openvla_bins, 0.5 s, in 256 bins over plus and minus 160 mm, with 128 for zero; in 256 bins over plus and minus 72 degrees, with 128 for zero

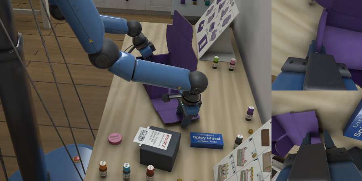R 179 106 1270, -10 59 80, 22 80 -56, 45. L 83 -118 1586, 42 70 58, 25 53 -81, 13. Base. Camera 851, 2 -81 -58

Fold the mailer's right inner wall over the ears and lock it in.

124 113 138 129 128 128 121 128 128 128 128 128 128 0 128 128 128
